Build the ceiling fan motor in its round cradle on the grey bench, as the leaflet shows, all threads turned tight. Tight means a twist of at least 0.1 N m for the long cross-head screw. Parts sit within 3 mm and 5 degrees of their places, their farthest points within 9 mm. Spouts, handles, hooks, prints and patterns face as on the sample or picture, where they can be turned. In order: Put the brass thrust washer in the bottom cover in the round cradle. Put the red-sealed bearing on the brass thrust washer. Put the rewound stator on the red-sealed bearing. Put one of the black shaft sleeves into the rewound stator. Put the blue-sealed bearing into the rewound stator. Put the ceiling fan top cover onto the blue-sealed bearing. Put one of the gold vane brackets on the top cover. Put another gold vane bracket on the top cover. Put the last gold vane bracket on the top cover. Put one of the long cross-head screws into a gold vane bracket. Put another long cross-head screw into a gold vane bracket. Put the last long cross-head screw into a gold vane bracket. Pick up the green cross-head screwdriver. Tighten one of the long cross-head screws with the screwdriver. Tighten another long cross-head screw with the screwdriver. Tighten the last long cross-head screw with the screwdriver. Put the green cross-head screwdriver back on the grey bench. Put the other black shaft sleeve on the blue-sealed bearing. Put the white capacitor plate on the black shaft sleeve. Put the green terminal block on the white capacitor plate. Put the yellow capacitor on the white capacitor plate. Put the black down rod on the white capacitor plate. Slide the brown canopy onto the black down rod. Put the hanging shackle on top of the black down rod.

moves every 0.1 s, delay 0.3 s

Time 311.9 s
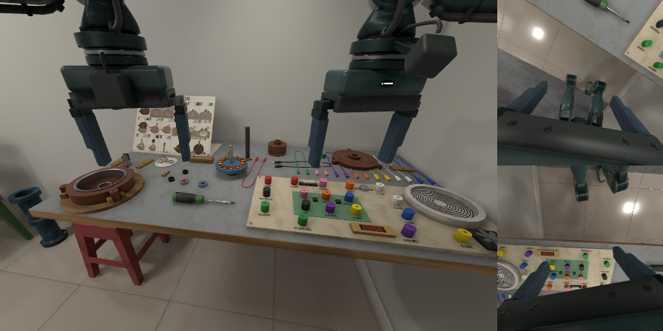C527 R540536316500600500401500487110e602497275 L460535315501600499599499513110e406493265 E493528

hold
R500498500 L500498500
R500493500e500493500 L500493500e500493500
R500486500e500485500 L500486500e500485500
R500480500e500479500 L500480500e500479500
R500476500e499478500 L500475500e501478500
R500474500e499478500 L500473500e501478500
R500476500e499478500 L500476500e501478500
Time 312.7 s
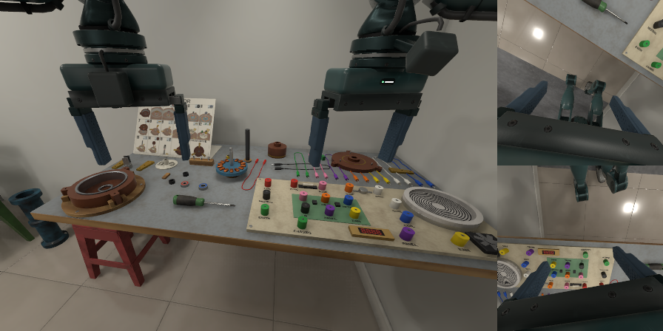C527 R540536316500600500401500487110e602498275 L460535315501600499599499513110e406494265 E493528

R500478500e500479500 L500479500e500479500
R500479500e500479500 L500480500e500479500
R500480500e500479500 L500480500e500479500
R500480500e500479500 L500480500e500479500
R500479500e500479500 L500479500e500479500
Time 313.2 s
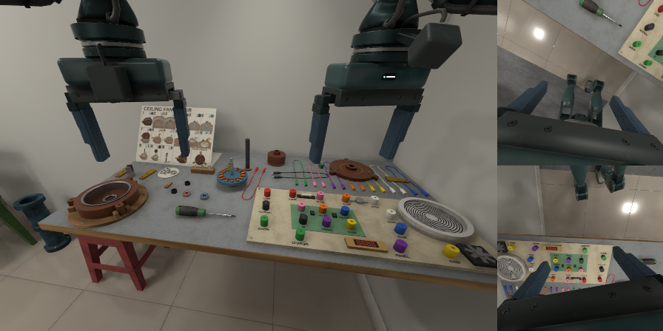C527 R540534316500600500401500487110e602497275 L460534315501600499599499513110e407493265 E493528

R500479500e500479500 L500479500e500479500
R500480500e500479500 L500480500e500479500
R500480500e500480500 L500480500e500480500
R500481500e501481500 L500481500e499481500
R500486500e502482501 L500486500e498481501
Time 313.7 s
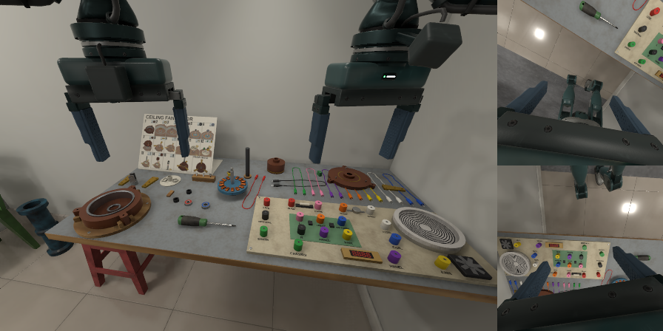C527 R540534316500600500401500487110e602496275 L460534315501600499599499513110e407492265 E493528

R500494500e502488501 L500494500e498488501
R500499500
hold
hold
hold
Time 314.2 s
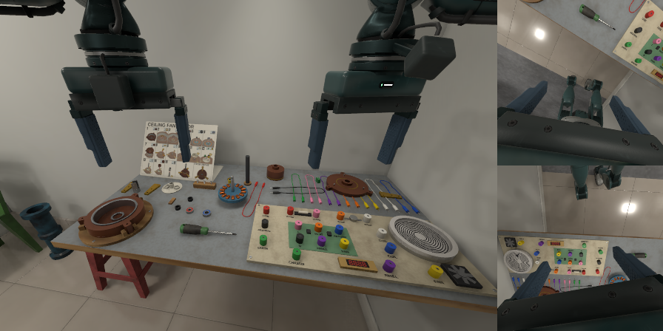C527 R540537316500600500401500487110e602497276 L460536315501600499599500513110e406493265 E493528

hold
B504501503
B513502511
B524505520
B534507529
B544510537
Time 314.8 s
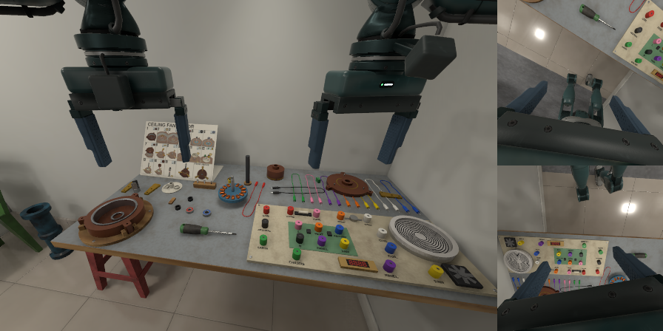C527 R540536316499600501401500487110e602497276 L460536315501600500599500513110e406493265 E493528

B552512544
B558514549
B563515553
B565515556
B567516558
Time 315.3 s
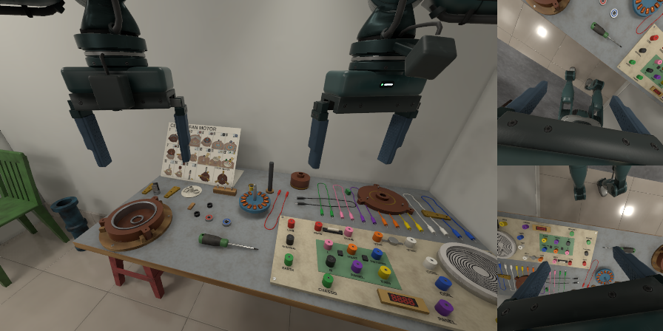C527 R540536316499600501401499487110e602497276 L460536315500600500599500513110e406493265 E493528

B566516556
B564515554
B560514551
B554513546
B545511539
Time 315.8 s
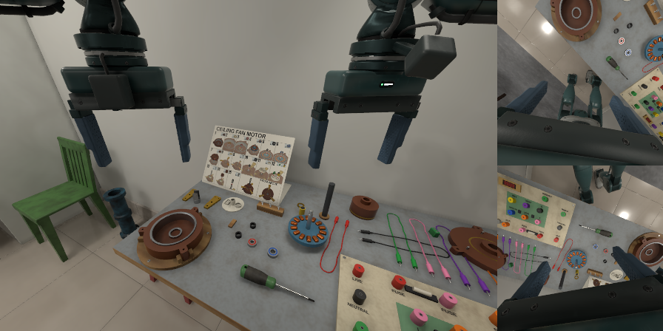C528 R540536316500600500401500487110e602497275 L460536315501600499599499513110e406493265 E493528

B536508532
B527506523
B517503514
B507501506
hold
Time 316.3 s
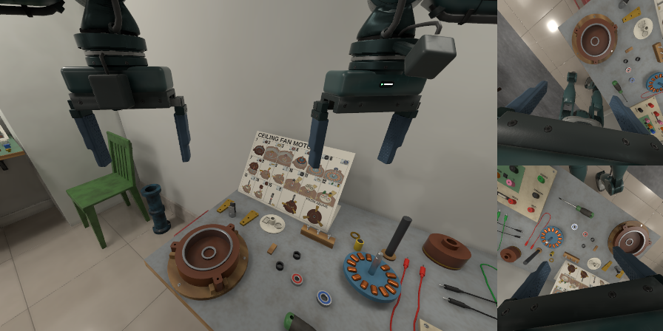C528 R540536316500600500401500487110e603497275 L460536315501600499599499513110e406493264 E493528

hold
hold
hold
hold
hold
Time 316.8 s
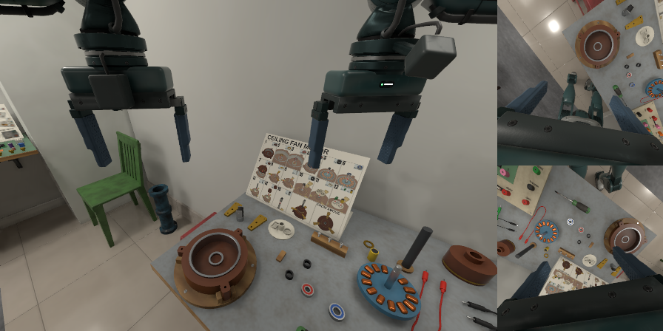C527 R540536316500600500401500487110e602497276 L460536315501600500599499513110e406493265 E493528

E498503
E488520
E472546
E459567
E458569
E470549
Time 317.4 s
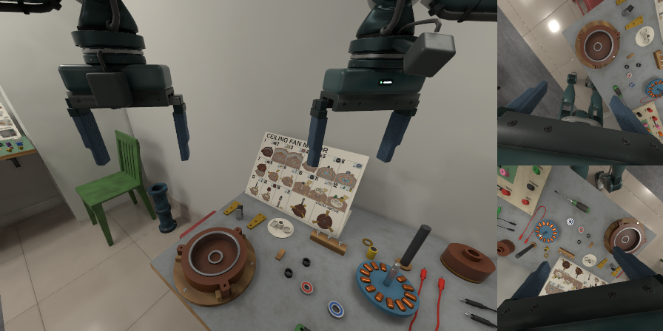C528 R539536316500600500401500486110e602497277 L459535315501600499599499514110e406492264 E492529

hold
hold
hold
hold
hold
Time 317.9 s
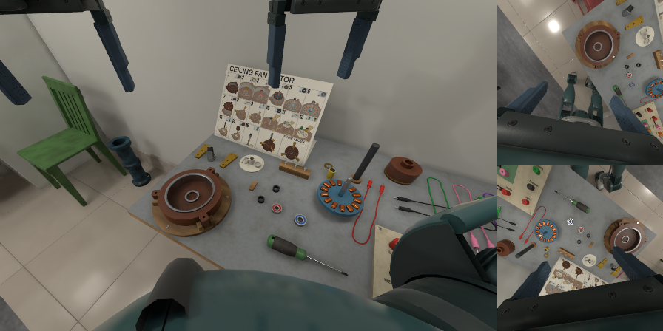C545 R522529323499600500405500469110e591490295 L444529308501600500595499531110e400486248 E482545

hold
R504509504500502500500 L495507496500497500460
R509519510500504500500 L488515491500494500460
R516531516500507500500 L480524486500491500460
R520538520500509500500e516519504 L474531482500488500460
R522543523500509500500e517525507 L472535479500486500460
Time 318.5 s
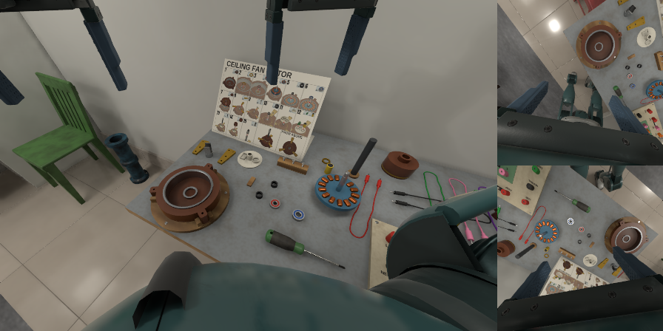C545 R523532325500600500405500470110e591490296 L442531307501600499594500534103e399486247 E482546

R523542524500510500460e517529509 L471536478500485500466
R524542524500511500460 L471536479500486500500
R525541525500511500460 L471536479500486500500e478519474
R525540526500511500460e513529505 L471536478500486500500e477525475
R525539526501511500460e512529505 L472535478500486500500e476532476
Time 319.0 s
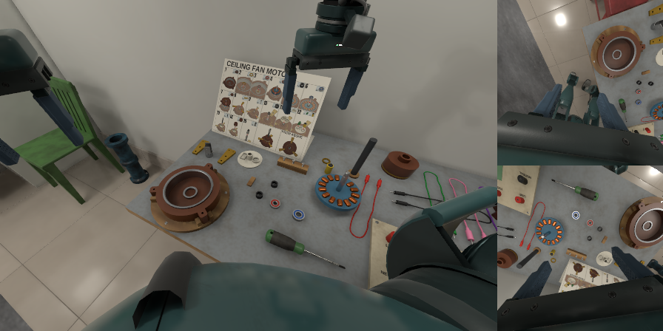C545 R534552336499600500401499487102e600502300 L428548296501600500583500555058e387493236 E482546

R525540526501511500461e510529504 L472536479500486500500e476539477
R525539526500511500500e507523503 L471536479500486501500e480540475
R525539526500511500500e505520503 L471536479500486501500e483542473
R525538526501510499500e503521504 L472535479499486500500e486541471
R526539526501511499500 L474532481499487500500
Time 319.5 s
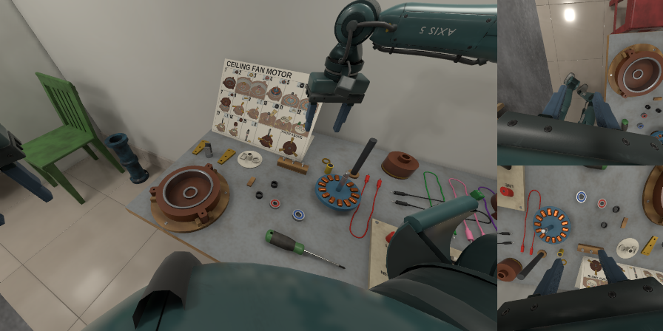C545 R547574350499600500400499507057e606517302 L414567285501600500567499575047e374509223 E482546

R526539526500511500500 L478528484500489500500
R526540526500511500500 L484520488500492500500
R525540526501511500500 L490513492500495500500
R524540526501511500500 L495506497
R523541524501510500500
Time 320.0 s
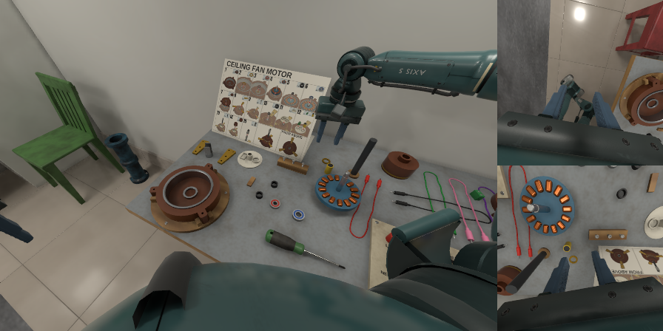C545 R561594364500600500404500527041e608527305 L400584275501600500548500588047e368528208 E482546

R519540520500508500500
R514538515500506500500
R507529508501503500500
R502519503
R500508501
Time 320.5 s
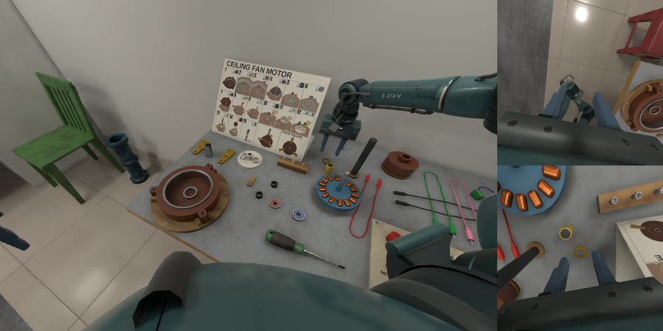C545 R573616376500600500410500543041e603534311 L399586273501600500545500589047e368532205 E482546

hold
hold
R500505501
R500511501
R500512501
R500509500
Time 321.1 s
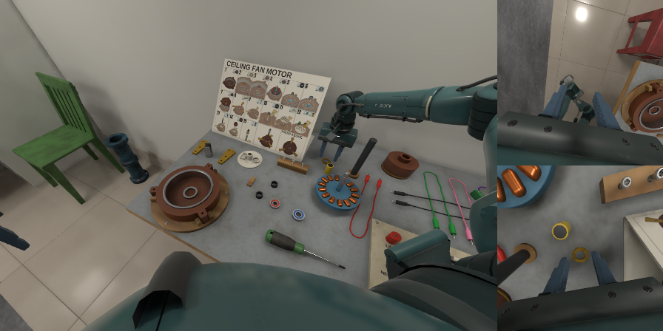C545 R574623377500600501410499545041e601538313 L399586273501600500545500589047e368531205 E482546

R500504500
hold
hold
R500500500500501500484
hold
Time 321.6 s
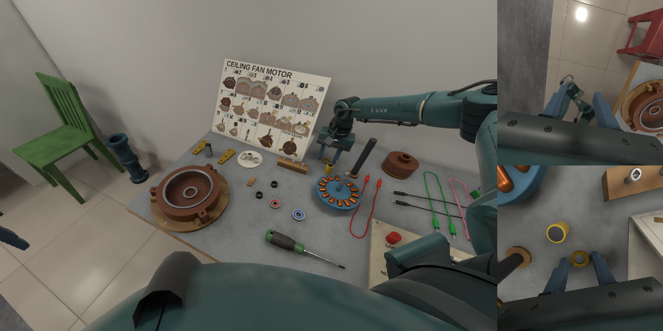C545 R574628378500600501410499544041e599540314 L399586273501600500545500589047e368531205 E482546

R500500500500500500500
hold
L500500500
hold
hold
hold
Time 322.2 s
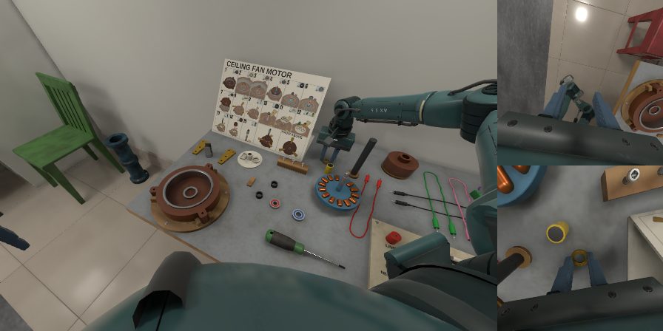C545 R574628378500600501411499545025e599540314 L399586273501600500545500589047e368531205 E482546

R500501500500500500526 L500500500
hold
hold
R501501500
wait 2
R500497500
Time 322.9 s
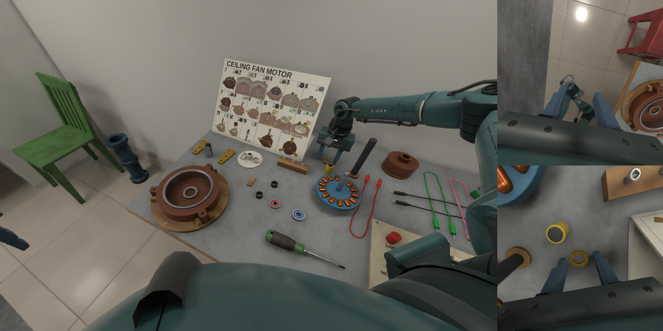C545 R574628377500600500411500545050e599540314 L399586273501600500545500589047e368532205 E482546

R500492500
R499489500
R499490500
R500493500
hold
hold
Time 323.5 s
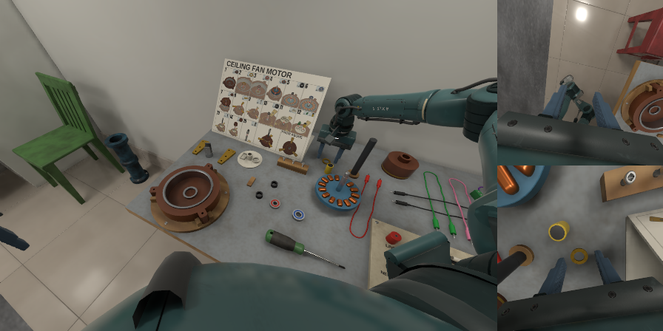C545 R574625378500600501411499545051e600539313 L399586273501600500545500589047e368532205 E482546

hold
R500498499
R500496499500500500490
R500499499
R500503499
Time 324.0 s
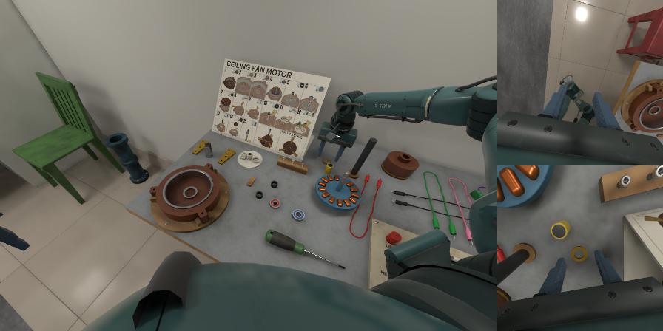C545 R574623378500600501411499545051e600539313 L399586273501600500545500589047e368532205 E482546

hold
hold
hold
R500506501
R501511501
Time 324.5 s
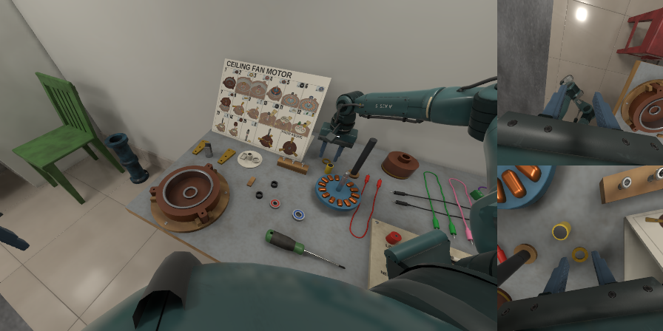C545 R574623377500600501411500545041e601538312 L399586273501600500545500589047e368532205 E482546

R500512500
R500509500
hold
hold
R500500500
R500500500500500500484
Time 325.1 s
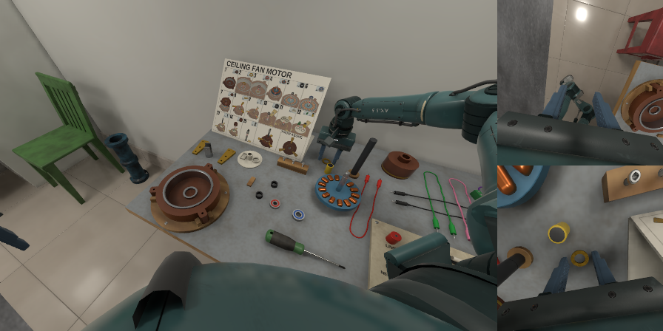C545 R574628377500600501411500545041e600540313 L399586273501600500545500589047e368532205 E482546

hold
hold
hold
hold
R500500500500500500494
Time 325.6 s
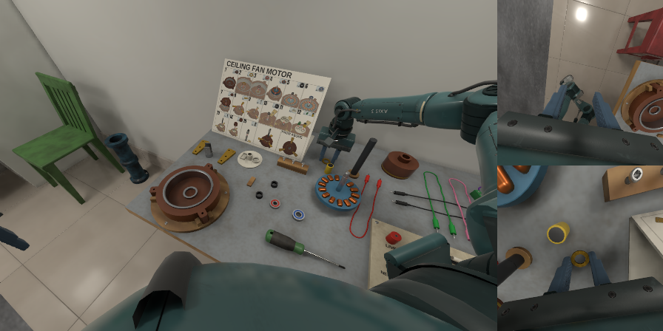C545 R574628377500600501411499545031e600541313 L399586273501600500545500589047e368532205 E482546

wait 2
R499490500
R496478499
R485466495
R474460491
R465460488
R459467486
R453479484
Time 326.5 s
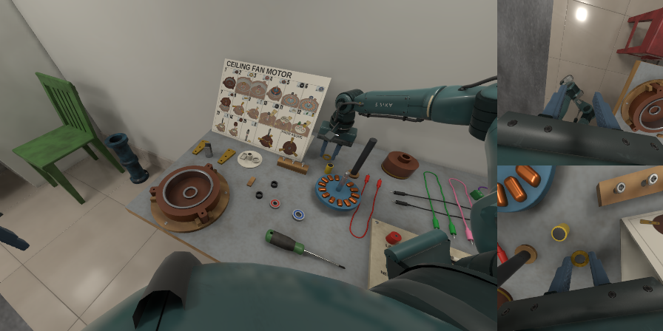C545 R571620376500600501411499545030e601537312 L399586273501600500545500589047e368532205 E482546

R449490483e483489511
R447499482
R446502483
R447504482
R447503483500500500500
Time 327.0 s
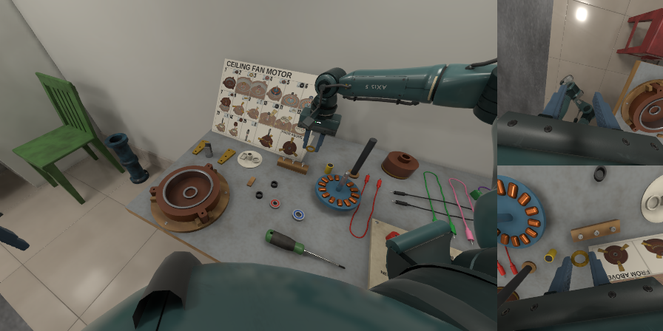C545 R549605369500600501411500545030e598530314 L399586273501600500545500589047e368531205 E482546

R447502483e466495515
R446502482
R447501483
R447501483
R447501483
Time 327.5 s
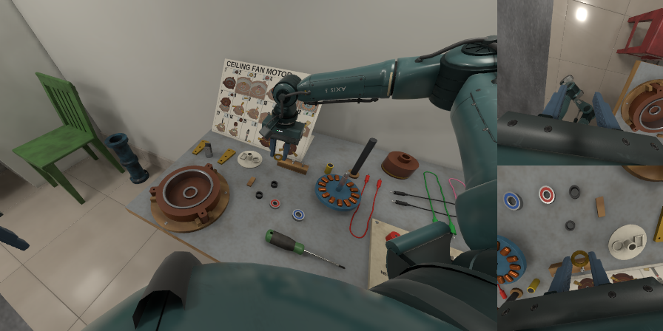C545 R521607359500600500411500545030e582528322 L399586273501600500545500589047e368531205 E482546

R447502482e455500507
R447501483e454499504
R447501483
R447501483
R447501483
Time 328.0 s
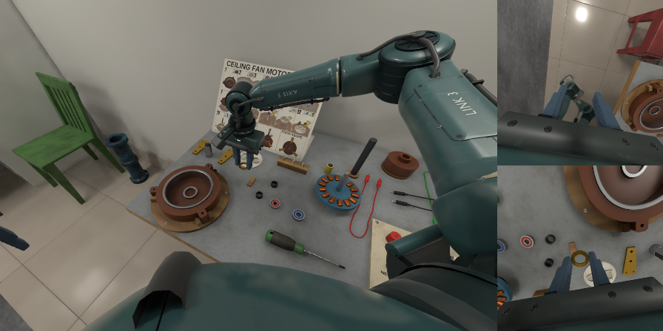C545 R492608350500600500411500545030e561528328 L399586273501600500545500589047e368531205 E482546

R449502484501500500500
R454505485
R465514488
R477523493
R489524497
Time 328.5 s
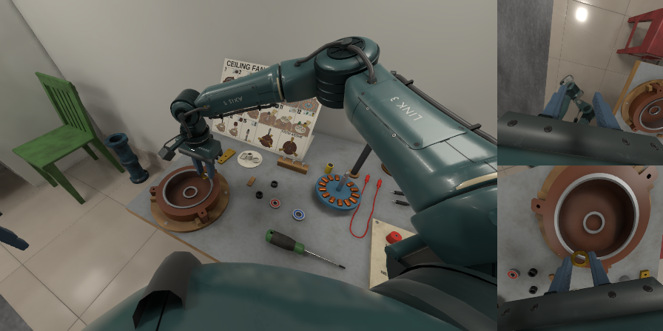C545 R465608340500600500411500545030e536531326 L399586273501600500545500589047e368531205 E482546

R496518499
R500509500
hold
R500500501
hold
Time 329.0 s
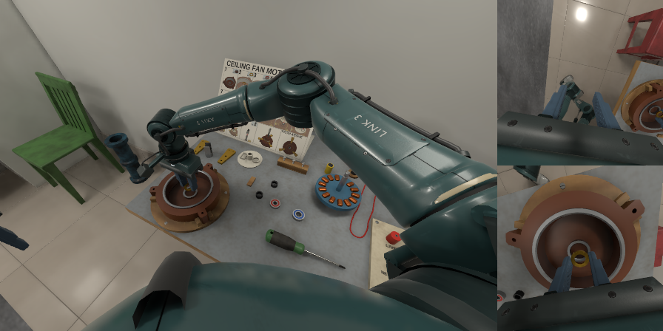C545 R454617336500600500411500545030e524538323 L399586273501600500545500589047e368531205 E482546

hold
R500503499
R500507499
R500508499
R500507500
